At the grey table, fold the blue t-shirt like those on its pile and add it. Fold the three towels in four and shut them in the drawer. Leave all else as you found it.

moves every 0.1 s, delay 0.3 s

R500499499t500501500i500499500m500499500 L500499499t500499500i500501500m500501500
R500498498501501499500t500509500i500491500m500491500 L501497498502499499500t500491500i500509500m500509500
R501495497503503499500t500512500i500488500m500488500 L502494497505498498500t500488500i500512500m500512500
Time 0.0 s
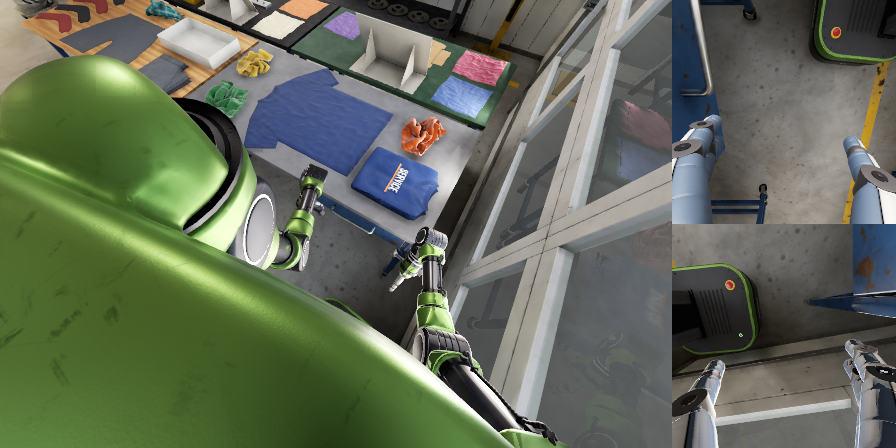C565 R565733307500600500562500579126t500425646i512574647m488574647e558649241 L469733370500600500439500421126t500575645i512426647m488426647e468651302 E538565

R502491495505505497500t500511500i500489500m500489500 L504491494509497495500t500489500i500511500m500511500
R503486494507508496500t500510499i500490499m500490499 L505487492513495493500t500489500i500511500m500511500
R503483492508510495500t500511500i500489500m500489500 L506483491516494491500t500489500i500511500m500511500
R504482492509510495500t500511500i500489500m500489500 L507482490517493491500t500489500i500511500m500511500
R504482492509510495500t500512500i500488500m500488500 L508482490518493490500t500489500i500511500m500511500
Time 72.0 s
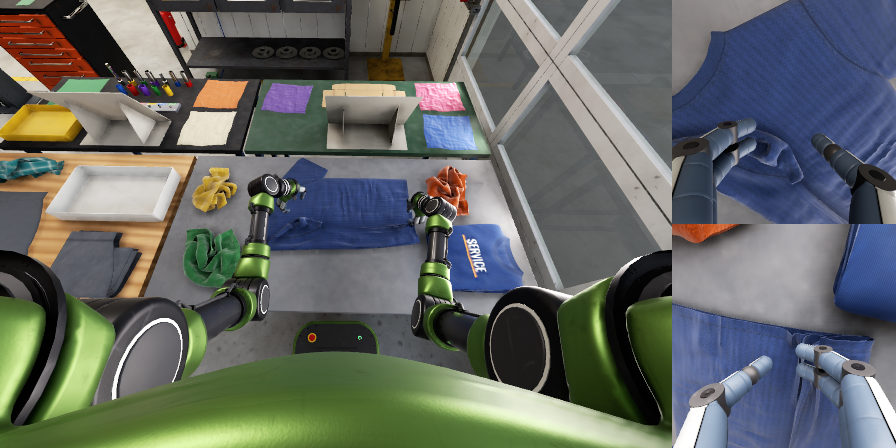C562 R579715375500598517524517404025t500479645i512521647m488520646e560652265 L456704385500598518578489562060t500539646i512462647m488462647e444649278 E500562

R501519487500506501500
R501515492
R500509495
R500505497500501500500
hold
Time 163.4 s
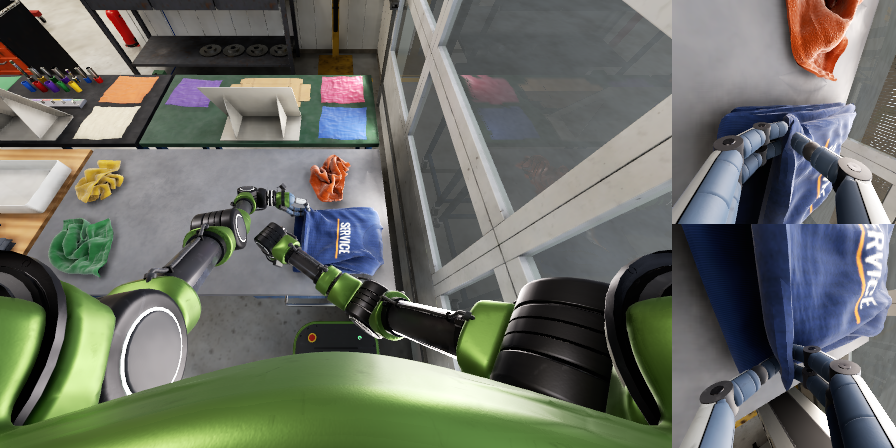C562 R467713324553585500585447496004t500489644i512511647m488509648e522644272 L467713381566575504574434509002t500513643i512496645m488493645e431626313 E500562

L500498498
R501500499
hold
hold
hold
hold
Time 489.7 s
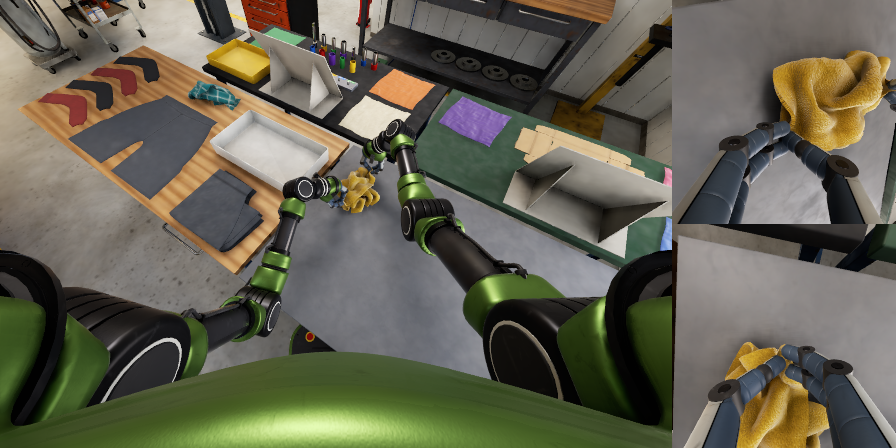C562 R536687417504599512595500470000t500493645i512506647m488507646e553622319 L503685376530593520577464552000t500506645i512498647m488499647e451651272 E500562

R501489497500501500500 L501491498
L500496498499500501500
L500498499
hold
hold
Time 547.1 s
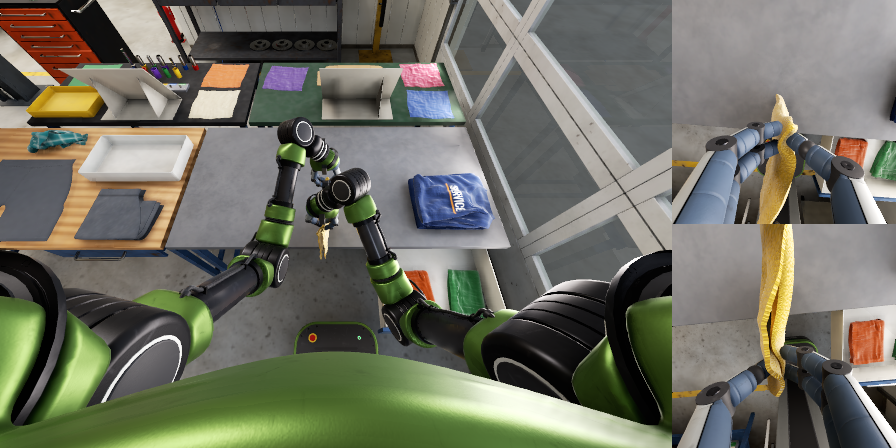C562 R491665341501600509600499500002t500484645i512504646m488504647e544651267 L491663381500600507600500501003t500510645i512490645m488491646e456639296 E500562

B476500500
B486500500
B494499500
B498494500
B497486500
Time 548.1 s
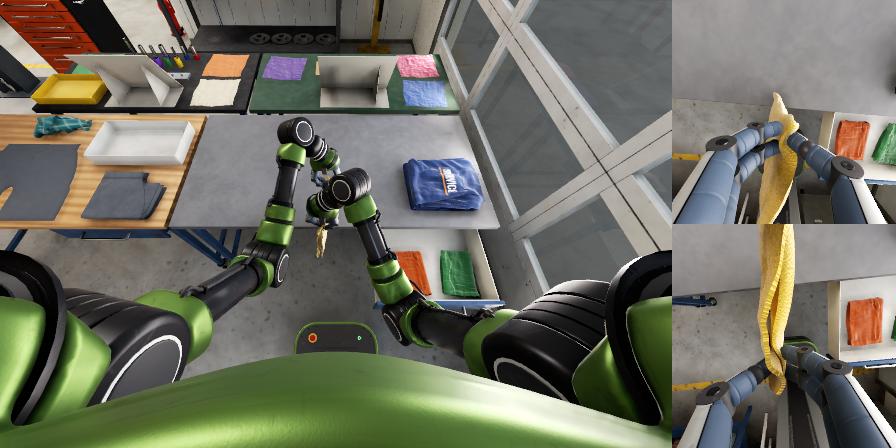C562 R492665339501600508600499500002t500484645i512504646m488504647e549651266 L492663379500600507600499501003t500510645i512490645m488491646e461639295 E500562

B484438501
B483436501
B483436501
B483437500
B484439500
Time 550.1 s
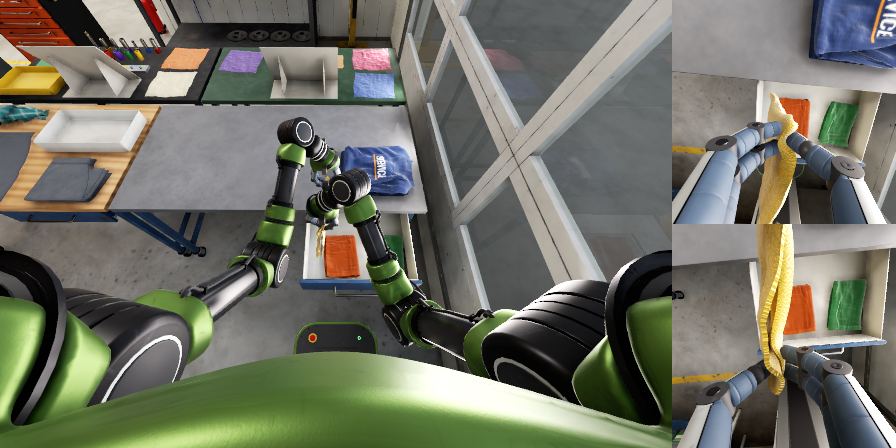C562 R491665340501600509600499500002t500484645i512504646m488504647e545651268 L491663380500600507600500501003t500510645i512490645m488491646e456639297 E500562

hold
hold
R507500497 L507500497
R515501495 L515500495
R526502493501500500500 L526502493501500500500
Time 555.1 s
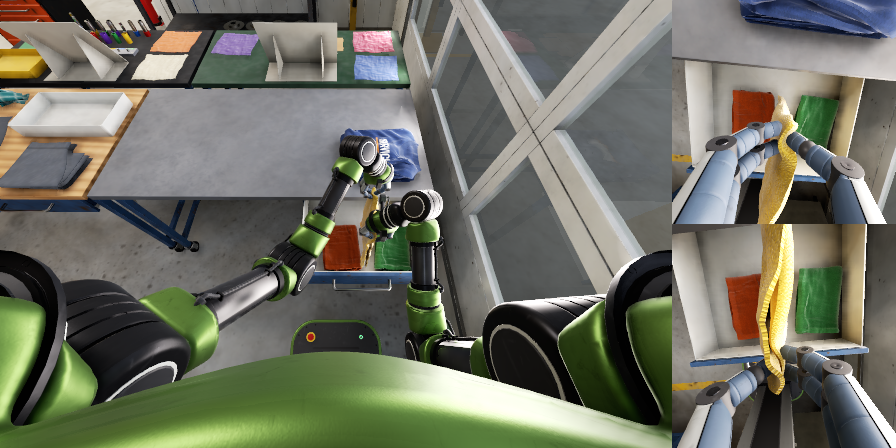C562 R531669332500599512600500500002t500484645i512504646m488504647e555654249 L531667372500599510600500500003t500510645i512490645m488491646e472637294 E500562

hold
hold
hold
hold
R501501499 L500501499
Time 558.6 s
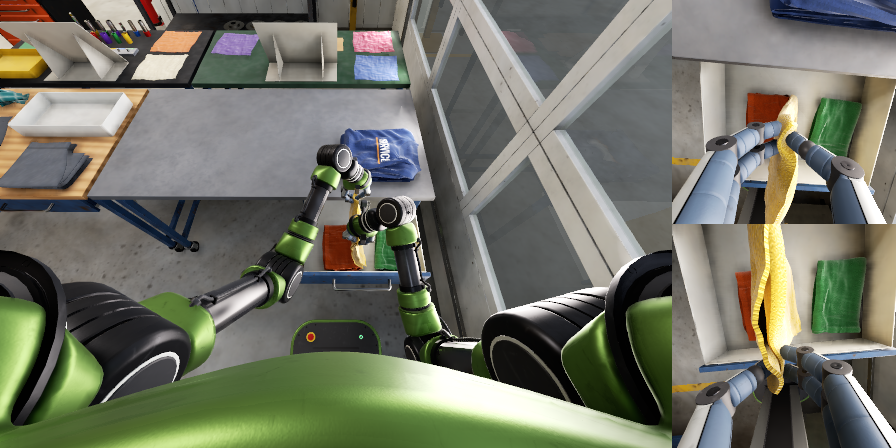C562 R517679333500599510600500499002t500484645i512504646m488504647e555654249 L514676373500600510600500499003t500510645i512490645m488491646e463642290 E500562

R482512499500500503500 L481512499499500501500
R483513499500500503500 L482513499
R483514499 L483514499500500501500
R484515499500500503500 L483515499
R484514499 L484515499500500501500
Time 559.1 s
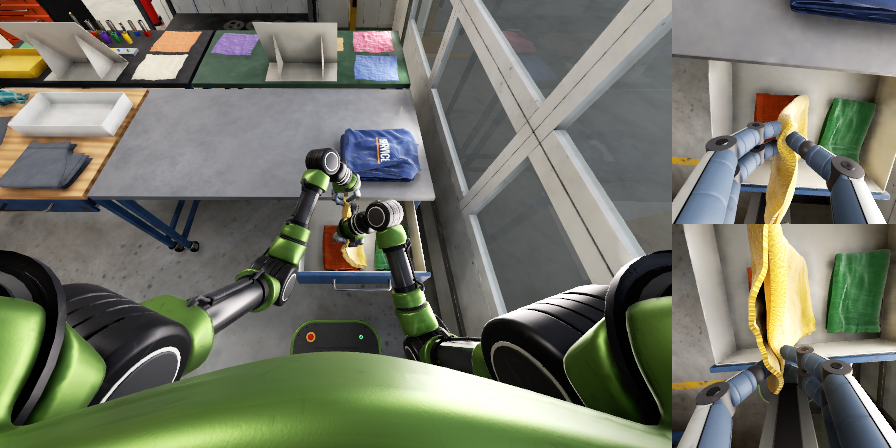C562 R509684333496599509600504500002t500484645i512504646m488504647e555654249 L506681373500600509600500499003t500510645i512490645m488491646e460644288 E500562

R484514499500500503500 L484514500500500502500
R484514499 L484514500
R484515499500500503500 L483514500
R484515499 L484515499501500501500
R485515499500500503500 L485516499
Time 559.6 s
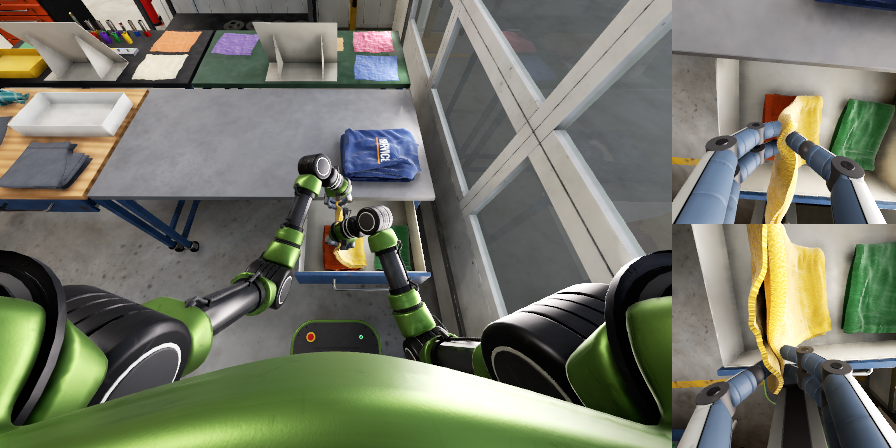C562 R502691333493599509600507499002t500484645i512504646m488504647e555654249 L499688373498600508600502499003t500510645i512490645m488491646e457645287 E500562

R486516499 L486517499501500502500
R487517500500500503500 L487518499
R489518500 L489518499501500502500
R489518500499499503500 L489519499
R489518499 L489519499501500502500
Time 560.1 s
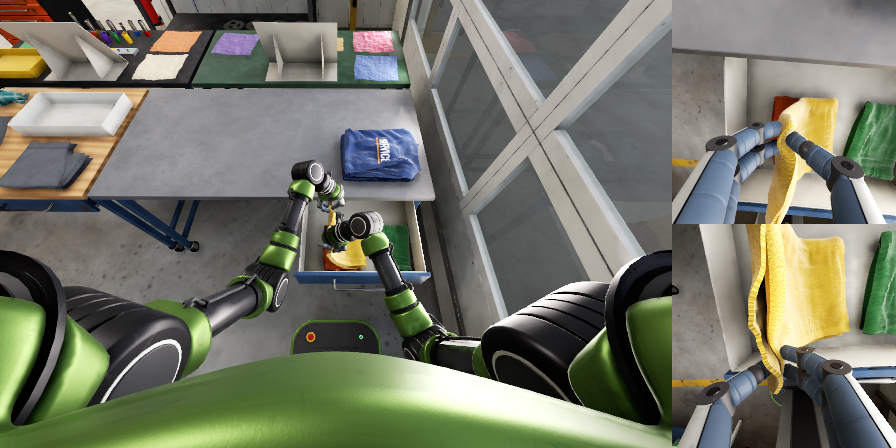C562 R496697333490599509599511499002t500484645i512504646m488504647e555654250 L493695373496600509600504499003t500510645i512490645m488491646e455646285 E500562

R489518499499500502500 L489518499
R489518499499500502500 L489518499502500501500
R490518499499500503500 L489518499502500501500
R490519499 L489519499
R490518499499500502500 L490519499501500502500
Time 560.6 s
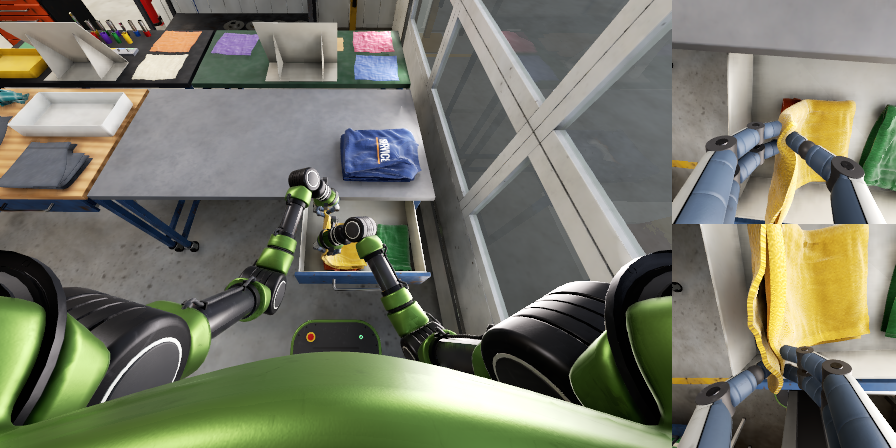C562 R491705333486599507599514500002t500484645i512504646m488504646e554654251 L488703373494599510600506499002t500510645i512490645m488491646e453647283 E500562

R491515500 L491516499
R493512500500500502500 L493512499
L496506499501500501500
L498503499
hold
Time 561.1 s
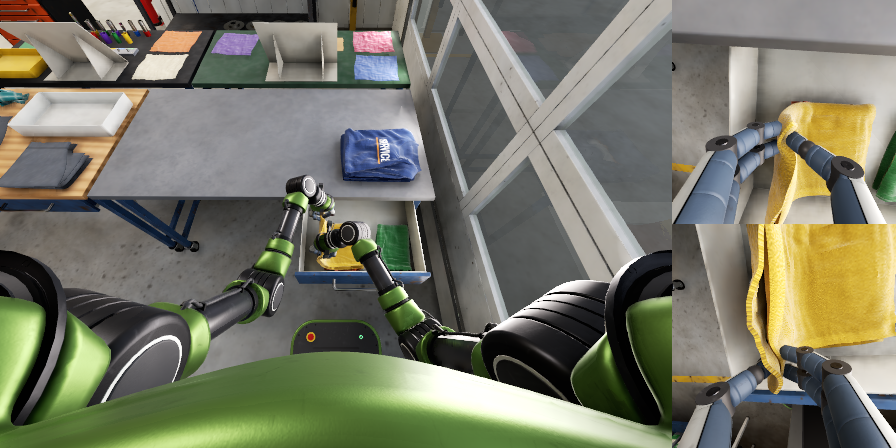C562 R487713333484599506599516499002t500484645i512504646m488503646e553654253 L484711373492599512600508499002t500510645i512490645m488491646e452647282 E500562

hold
L500499499
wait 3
L501499499
hold
hold
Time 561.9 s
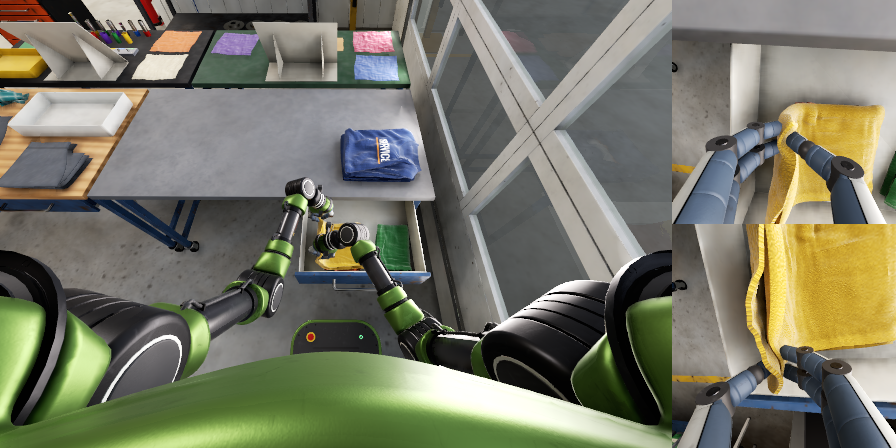C562 R486714333483598506598517499002t500484645i512504646m488503646e553654253 L483712373491599512600509499002t500510645i512490645m488491646e452647282 E500562

hold
R503500499 L504499500
R507500499 L507499500500499501500
R512500499499499500500 L513500499501499502500
R516500499 L517501499
R519501499 L520501499501500503500
R520502499 L521501500501500503500
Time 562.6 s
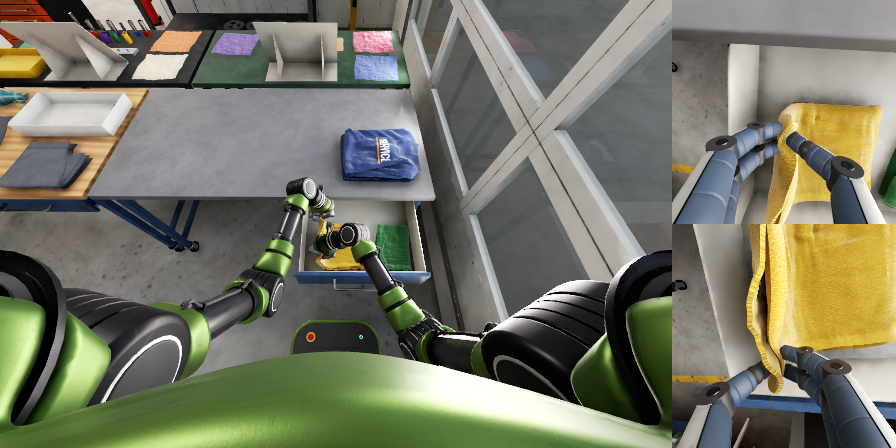C562 R488714333483598506598518499002t500484645i512504646m488503646e553654252 L485712373490599512600510500002t500510645i512490645m488491646e453647282 E500562

R520503499 L521502500501500503500t500476486
R519504499499500501500 L520504500501500503500
R519505499 L520505499501500503500
R519505499499500501500 L519506498501500503500
R519505499499500501500 L520506499501500503500
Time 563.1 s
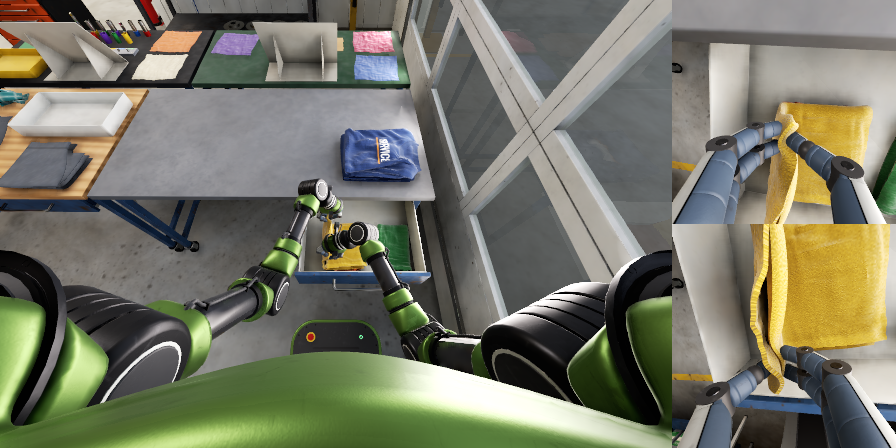C562 R495715333482598505598518500002t500484645i512504646m488503646e554654250 L493713373486598513599514500002t500510645i512490645m488491646e457646284 E500562

R518506499 L519507499500500503500
R518507499499499501500 L519507499
R518508499 L518508499500500502500
R517509499 L518508500
R517510499 L517510499500500500500
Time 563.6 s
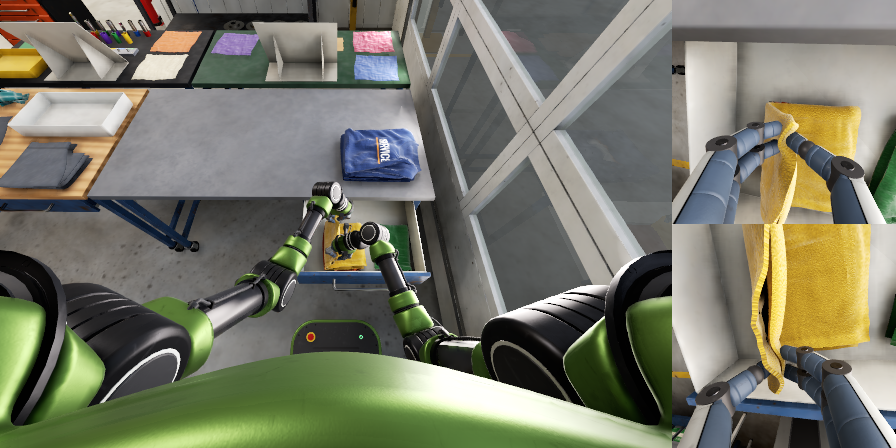C562 R503718333481598503598519500002t500484645i512504646m488503646e555654249 L501716373481597514598519500002t500510645i512490646m488491646e462644287 E500562

R516510499499500499500 L517510499
R516510499 L516511499
R516510499499500498500 L516511499501500498500
R516511499 L516511499
R515512499500500497500 L515512499500500497500
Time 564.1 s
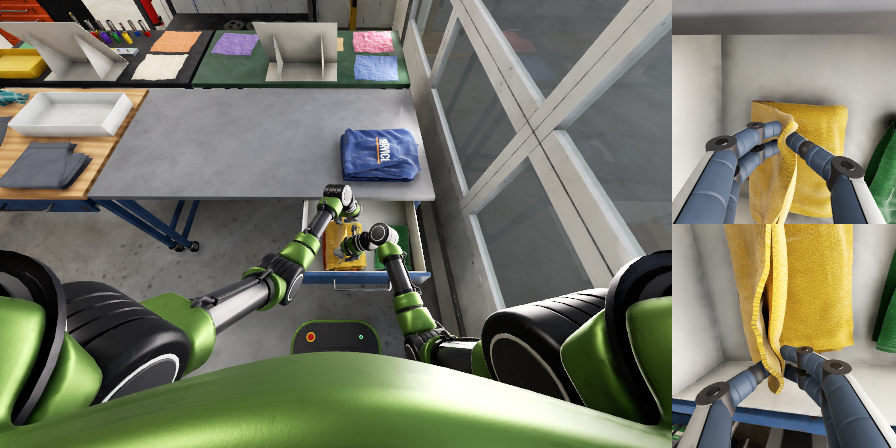C562 R510722333480598502598520500002t500484645i512504646m488503646e555654249 L508720373480597513598520500002t500510645i512490646m488491646e466641290 E500562

R514513499500500496500 L514512499500500496500
R513513499500500495500 L513513500500499495500
R512513500500500495500 L512514499500500495500
R510511499500500495500 L510512499500500495500
R507509499500500496500 L507510499501500495500
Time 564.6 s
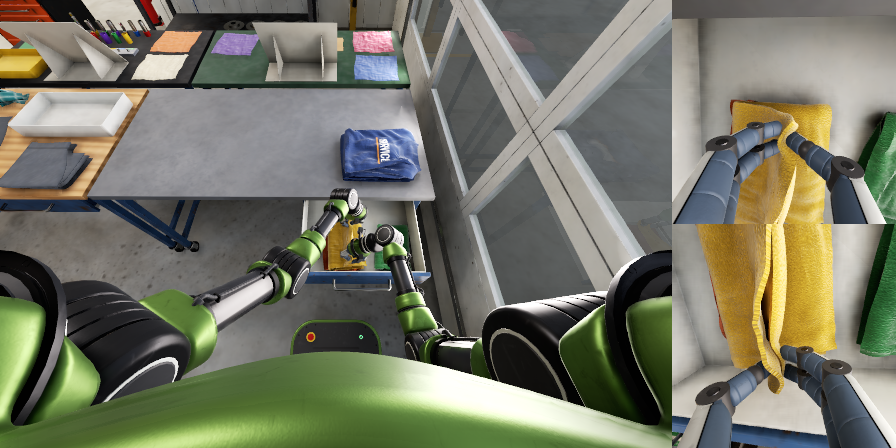C562 R517727333484599502599516500002t500484645i512504646m488503646e555654249 L515726373484598514599516500002t500510645i512490646m488491646e469638294 E500562

hold
hold
hold
hold
R500500500500500499500 L500500499500500499500
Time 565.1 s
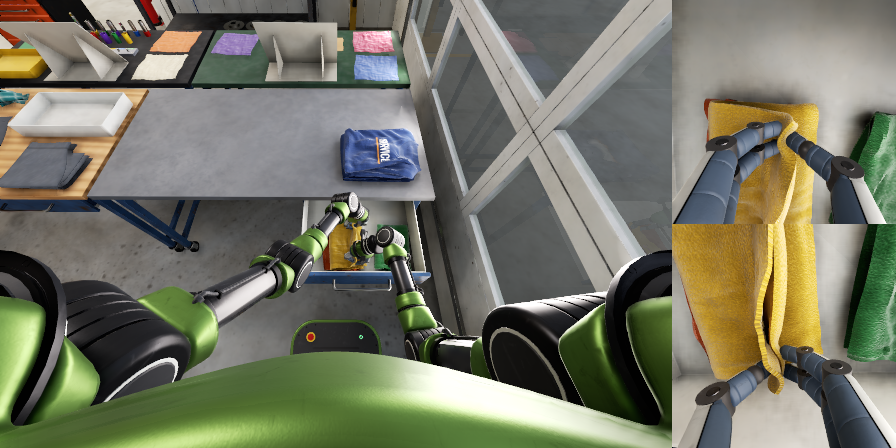C562 R521731333489599501599511500002t500484645i512504646m488504646e555654250 L519731373490598514599510500002t500510645i512490645m488491646e470637296 E500562

R502502500500500498500 L501502499
R503503500500500497500 L502504499499500498500
R505504500501500497500 L503505499499500497500
R505505500501500496500 L503506500500500496500
R504506499500500496500 L502507499500500496500
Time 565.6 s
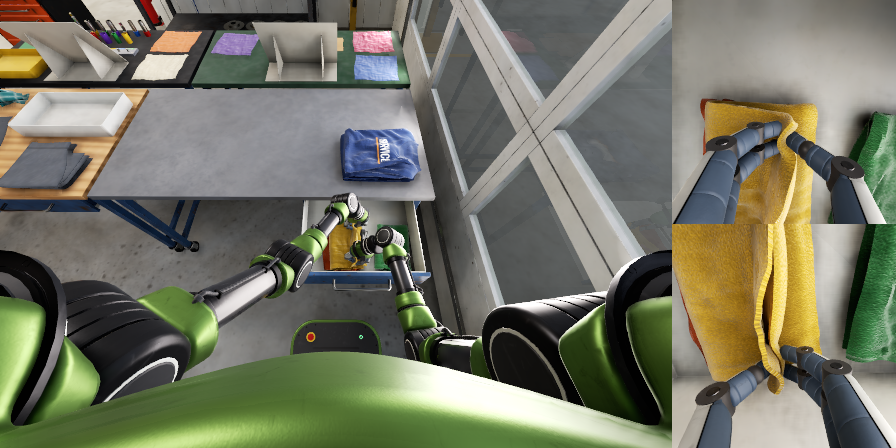C562 R521732333491600501600509500002t500484645i512504646m488504646e555654250 L519731373491599514600509500002t500510645i512490645m488491646e471636297 E500562

R503506499500500497500 L502506499500500496500
R502505500500500497500 L501504499
hold
hold
hold
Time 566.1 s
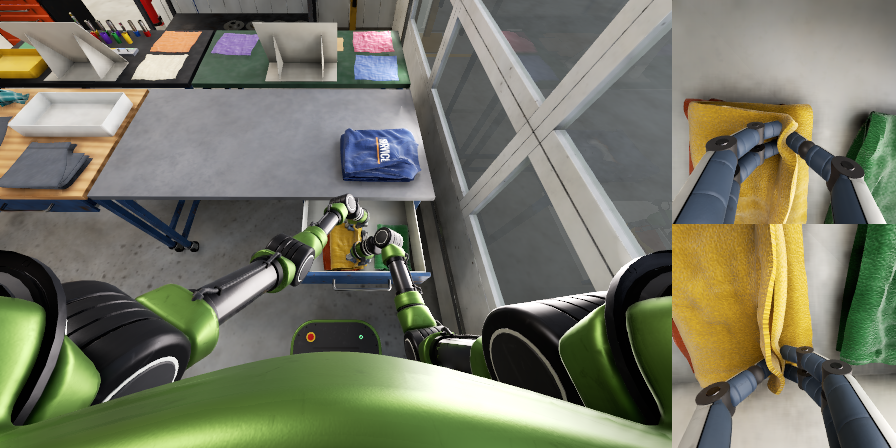C562 R523735333496600502600504500002t500484645i512504646m488504647e555654250 L521734373496599513600504500002t500510645i512490645m488491646e471634300 E500562

hold
hold
hold
L499500498
hold
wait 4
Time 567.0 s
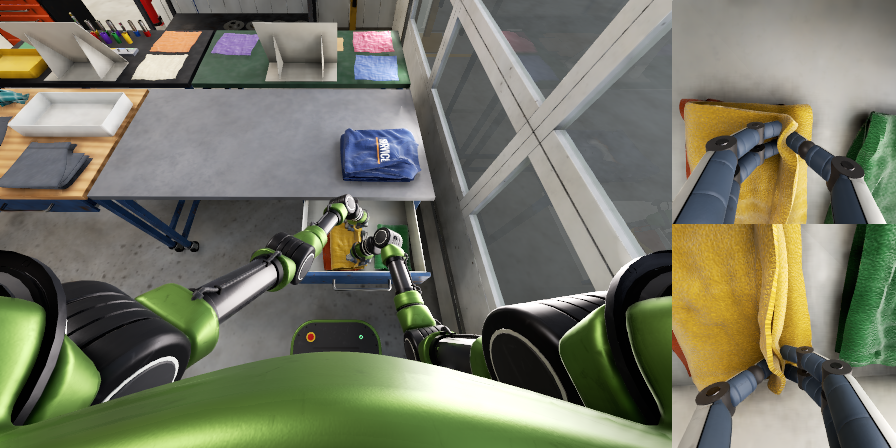C562 R523735333497600502600503500002t500484645i512504646m488504647e555654251 L520735373496599513600504500002t500510645i512490645m488491646e471634300 E500562

R500500499
hold
L499500499
R500500499
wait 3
R500500499t500523489i500485491m500483491 L501499499t500479488i500514493m500517492
R502500499t500511495i500498496m500497496 L502499499t500492495i500504498m500505497
R503500499t500497500i500513500m500513500 L503499499t500508500i500491501m500491500
R504500499t500491501i500518501m500518500 L504499499t500514500i500487501m500486500
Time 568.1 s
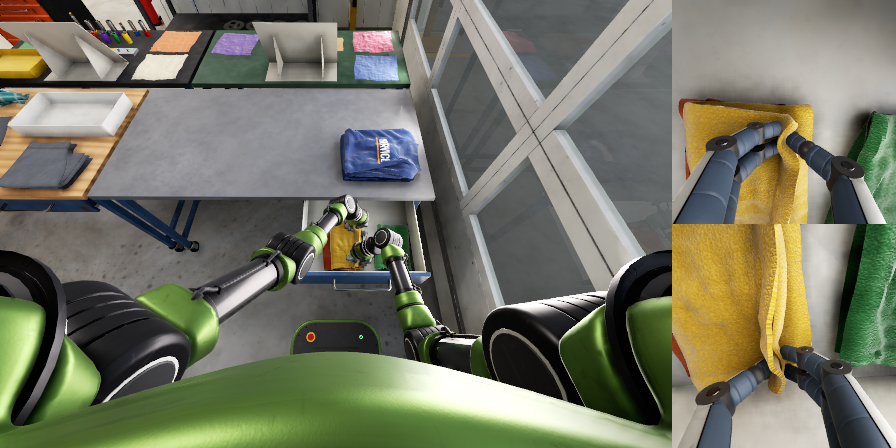C562 R524735333497600502600503500002t500484645i512504646m488504647e555654251 L520735373496599513600504500002t500510645i512490645m488491646e472633300 E500562

R504500500t500489502i500518501m500518500 L504499499t500515501i500486502m500485501
R504499500t500491501i500512500 L504499499i500491501m500490501
R504499500t500497500i500504500m500505500 L504499499t500503500i500497500m500496500
R504499499t500499500 L504499499
R504500499 L504499499i500501500m500501500
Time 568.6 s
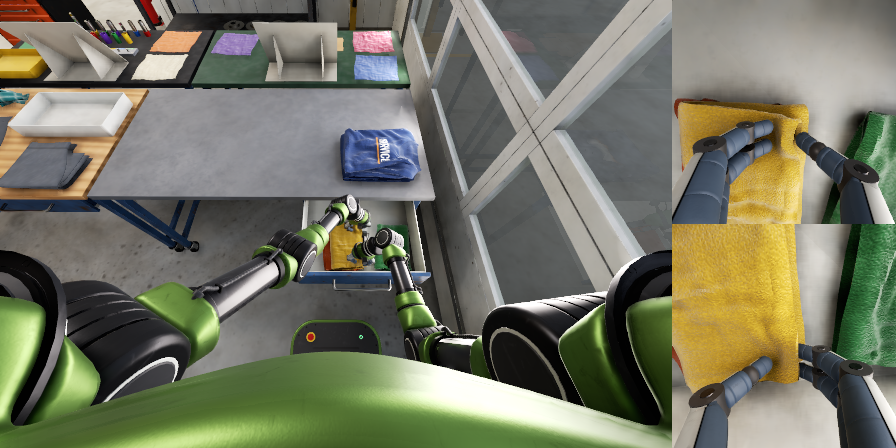C562 R525736333497600502600503500030t500476646i512523647m488523646e555654251 L522735373496599513600504500030t500525645i512477647m488477647e473632301 E500562

R504501499t500504499i500497499m500497499 L504499499t500499500
Rt500507498i500495499m500495499 L503500499
R502501499i500496499
Rt500504499 L500500499
Rt500501500
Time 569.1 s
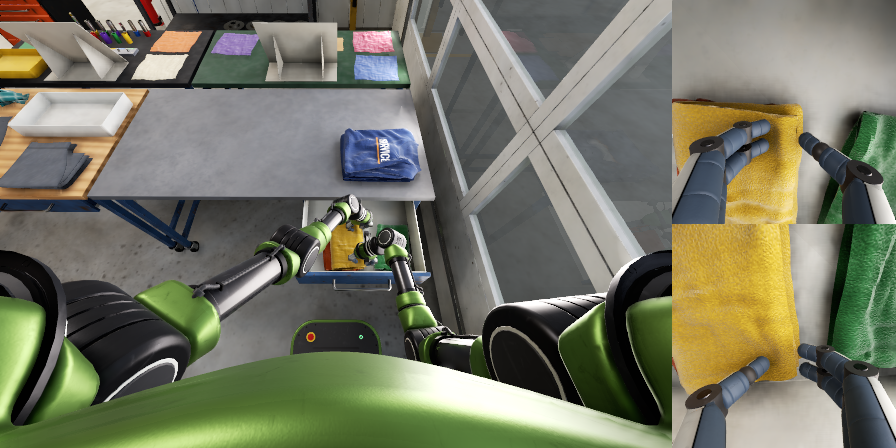C562 R527736333497600502600503500027t500478645i512522646m488522646e555654250 L524735373496599513600504500030t500524645i512477647m488477647e475629304 E500562

R499500499t500499501
Ri500501500m500501500
Rm500501501
Rt500499501i500501501
R500498500m500501501 L499498499
R500493500 L499493498
